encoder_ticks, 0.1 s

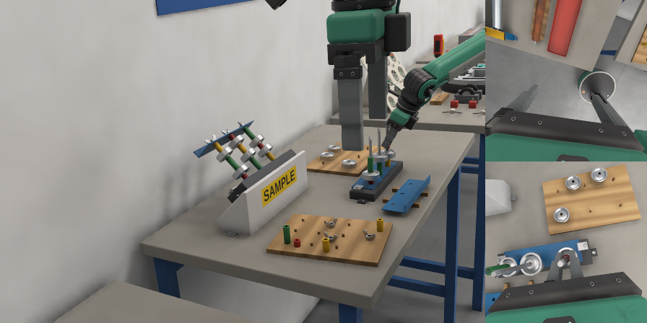R joints 89 74 -112 114 -126 53 62, 566 -423 104, 46 -5 -89, -12 -99 0, 14. L joints 23 110 -5 103 113 -104 10, 393 579 453, 0 0 -100, 0 -100 0, 110. Torso joints 724. Base. Camera 263 1134 611, 43 -84 -32, -90 -43 -10
3064,2890,769,3348,612,2648,2753,14,2312,3303,1988,3218,3335,870,2167,110,724,0,0,2048

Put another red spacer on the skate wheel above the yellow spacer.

3053,2886,767,3343,601,2639,2761,0,2314,3303,1986,3219,3334,870,2167,110,724,0,0,2048
